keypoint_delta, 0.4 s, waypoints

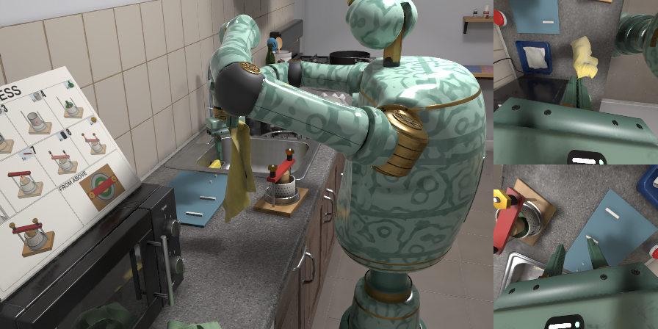R -79 540 1359, 0 100 0, -89 0 -45, 42. L -48 357 1109, -13 99 6, 86 14 -49, 2. Base. Camera 726, -1 39 92, 100 4 0

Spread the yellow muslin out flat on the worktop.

R497494506503500463506497479 L488495500499500502504502492 B500500500
